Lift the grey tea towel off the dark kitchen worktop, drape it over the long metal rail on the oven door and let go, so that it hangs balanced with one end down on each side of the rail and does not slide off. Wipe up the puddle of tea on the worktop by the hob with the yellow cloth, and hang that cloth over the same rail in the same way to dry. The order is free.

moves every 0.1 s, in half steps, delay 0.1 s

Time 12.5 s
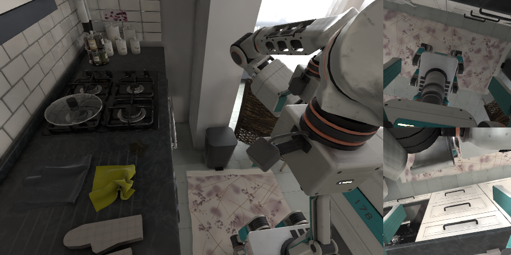C543 R581594354500600500513500401144e556566426 L543579289500600500486500599144e574537214

hold
R499500498
R495496494499504498500
R486492486496512498500
R474484474492522496500
R461478464489534496500
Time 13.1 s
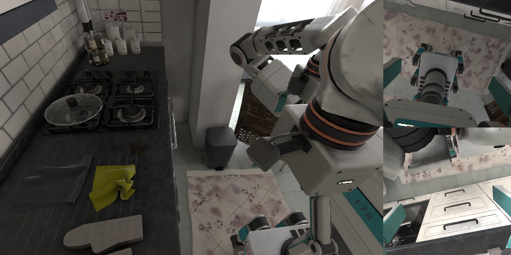C543 R579593352501600498508498400144e556566425 L543579289500600500486500599144e574537214

R447472453485544494500
R429470444484554493500
R413468436481566489500
R395466433480576488500e481504479
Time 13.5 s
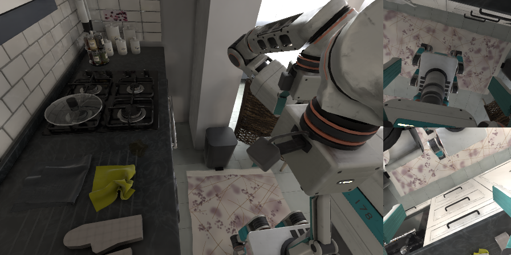C543 R568588344503599489479490403144e553566422 L543579289500600500486500599144e574537214

R378468431479586486500e482504481
R358472432480594485500e481502477
R340480438481602482500
R323490445482608481500
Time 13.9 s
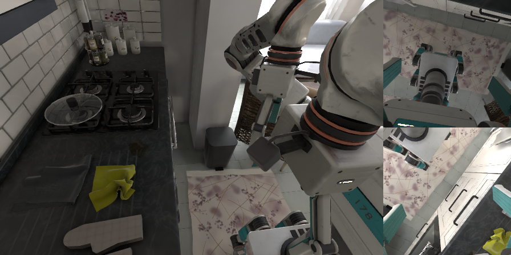C543 R546583333504597476432485428144e549567418 L543579289500600500486500599144e574537214

R308502456485614481500e472512468
R300514471488618482500e473514470
R295528487488622482500e475516472
R293540504491624482500e476514473
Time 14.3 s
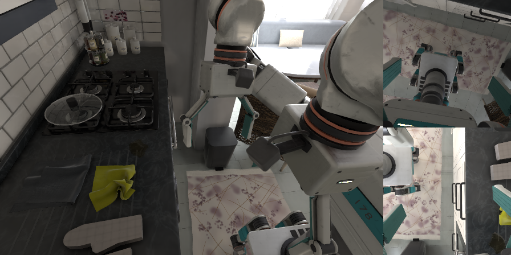C543 R510585327495595468400493495144e544569413 L543579289500600500486500599144e574537214

R294552521493622485500
R301558539496620488500
R315562554498616491500
R330564567498610494500e480518475
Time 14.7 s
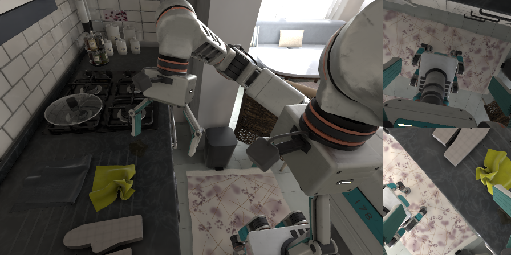C543 R478594334483595473419503559144e540572407 L543579289500600500486500599144e574537214

R345564575499604496500e485516478
R365560580500594500500e485516481
R383554581501584502500e484518480
R402548579503574503500e486516483
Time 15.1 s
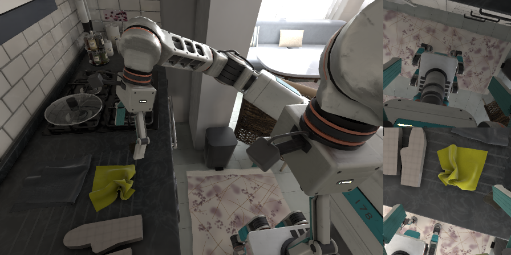C543 R458603345475595483455504589144e537574403 L543580289500600500486500599144e574537214

R421540571504564505500e493510488
R438532560504552505500
R455522546502538506500
R471516531501526504500
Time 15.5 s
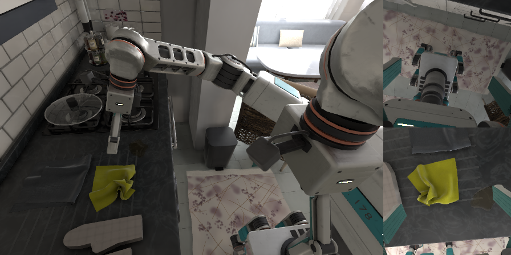C543 R447609356469595493486503599144e535576400 L543579289500600500486500599144e574537214

R484510518
R493502508501506502500
hold
hold
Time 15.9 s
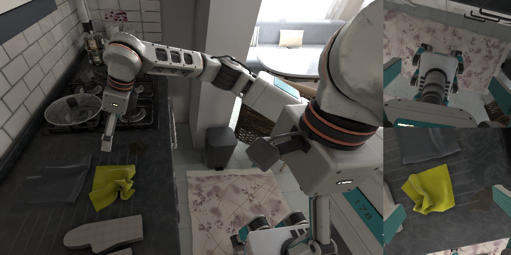C543 R445610358468595496493502600144e535576400 L543579289500600500486500599144e574537214

R500500500
hold
R500504500 L500504500
R497522500e495510504 L496518498500500497500e490516498
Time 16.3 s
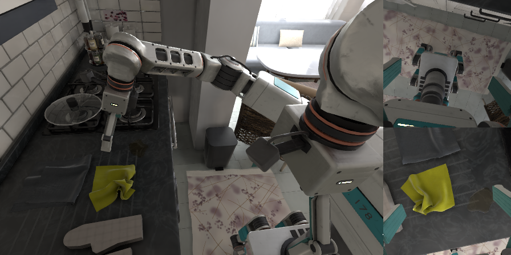C543 R445610358468595496492502600144e535576400 L543580289500600500486500599144e574537214

R494548499500500497500e489528509 L492538499e479536493
R494572499e483546517 L489560499e467556491
R493582501500500497500e480556523 L489570499500500497500e462564487
R497568500e483554527 L497564500e463560486
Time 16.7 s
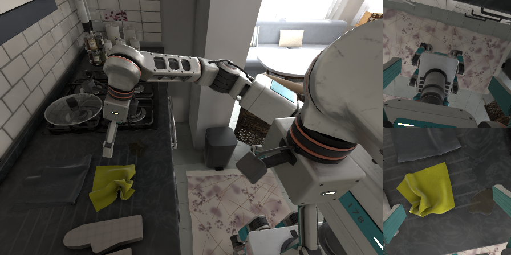C543 R443623358470595496493502600144e533583403 L541590289502600500486500599144e569545213

R503546500e486544524 L504546502e471550490
R506528501e488538523 L508536501e478542492
R506514501498500501500e489532522 L508524501500500503500e486536496
R504498502500500503500 L508510501e496520498
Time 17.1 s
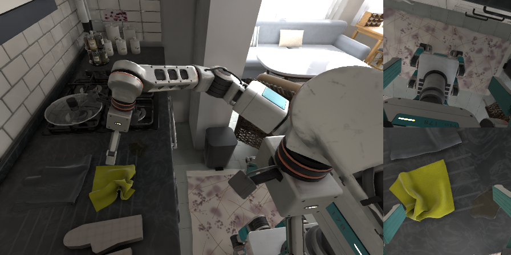C543 R444627358469595496492502600144e530590407 L542595289502600500486500599144e565552211

L508498501500500503500e500508500
R504484499 L508492501500500503500
L506498501
hold
